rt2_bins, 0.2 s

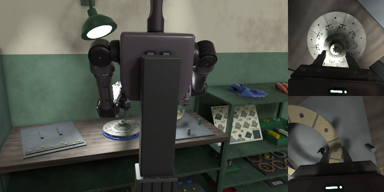R 627 -290 85, 0 0 -100, -14 -99 0, 36. L 520 134 103, 1 1 -100, -73 -68 -1, 65. Base. Camera -927 139 689, 95 -10 -29, -9 -100 3

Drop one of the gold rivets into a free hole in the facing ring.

0 125 140 142 128 128 132 194 117 144 135 127 129 126 193 128 128 128
